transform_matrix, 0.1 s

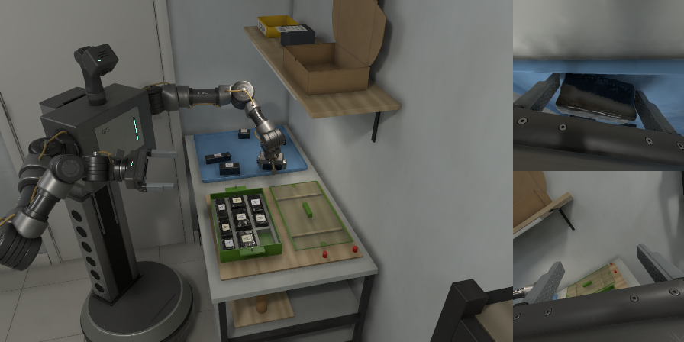R 536 -200 1286, 84 53 -7, 50 -82 -27, 110. L 481 576 844, -21 54 -82, -93 -37 0, 110. Base. Camera 1208 -946 1919, -40 74 -55, 88 47 0
right matrix: 0.203 0.496 0.844 0.536 -0.196 -0.824 0.532 -0.200 0.959 -0.274 -0.070 1.286; gripper: 0.110
left matrix: 0.299 -0.931 -0.211 0.481 -0.762 -0.365 0.535 0.576 -0.575 0.001 -0.818 0.844; gripper: 0.110
base: 0.000 0.000 0.000

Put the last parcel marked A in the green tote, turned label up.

left matrix: 0.310 -0.931 -0.194 0.481 -0.783 -0.365 0.503 0.577 -0.539 -0.004 -0.842 0.846
